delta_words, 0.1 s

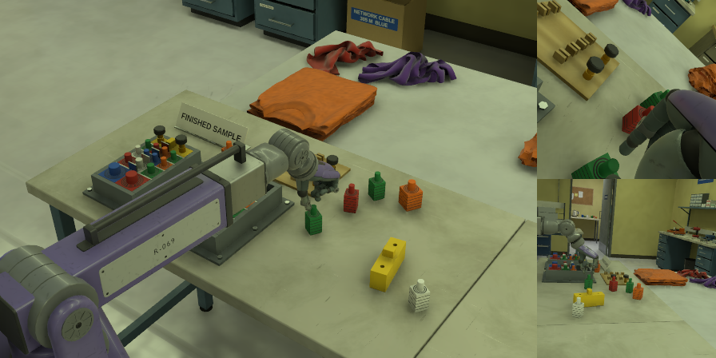R 70 1026 1364, 0 100 0, 60 0 80, 8, tips 15 28 122, 16 66 123, 6 36 87, -9 31 78, -18 32 70. Base. Camera 1115, -2 58 82, 100 3 0

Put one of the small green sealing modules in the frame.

R left 1 down 14 open 1t500501500m500501500r500500499l500500501
